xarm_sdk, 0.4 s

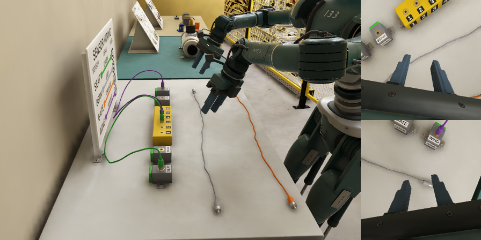R 473 -308 128, 48 5 -88, 58 -77 27, 39. L 469 115 135, 43 -12 -90, -68 -70 -23, 39. Base. Camera 590 1045 568, -3 -89 -45, -100 3 0
right.set_servo_cartesian([472.7, -308.4, 128.1, 162.6, -23.2, 44.2])
right.set_gripper_position(303)
left.set_servo_cartesian([469.5, 115.1, 135.2, -165.4, -22.1, -49.9])
left.set_gripper_position(302)
base.move(0.0, 0.0, 0.0)

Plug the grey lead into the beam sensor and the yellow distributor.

right.set_servo_cartesian([476.8, -301.1, 107.5, 161.3, -1.7, 61.4])
left.set_servo_cartesian([470.1, 205.3, 119.5, -164.7, -0.9, -65.9])
base.move(0.1, 0.0, 0.0)
